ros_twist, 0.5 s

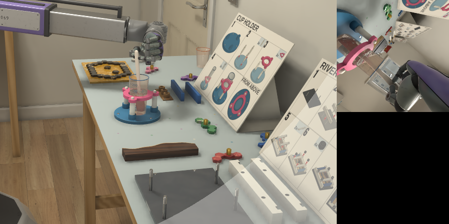R 706 -280 186, -69 -73 -2, 73 -69 0, 0, tips 18 37 104, 19 58 104, 7 33 70, -8 29 64, -17 31 56. Base. Camera 818 -1889 659, 0 93 -37, 100 2 4

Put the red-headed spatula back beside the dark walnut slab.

twist: {linear: {x: -0.001, y: -0.036, z: 0.000}, angular: {x: 0.00, y: 0.00, z: 0.00}}
gripper: {position: 0.000}
thumb: {thumb_x: 0.000, thumb_y: 0.000, thumb_z: 0.000}
index: {index_x: 0.000, index_y: 0.000, index_z: 0.000}
middle: {middle_x: 0.000, middle_y: 0.000, middle_z: 0.000}
ring: {ring_x: 0.000, ring_y: 0.000, ring_z: 0.000}
little: {little_x: 0.000, little_y: 0.000, little_z: 0.000}
cmd_vel: {linear: {x: 0.000, y: 0.000}, angular: {z: 0.000}}
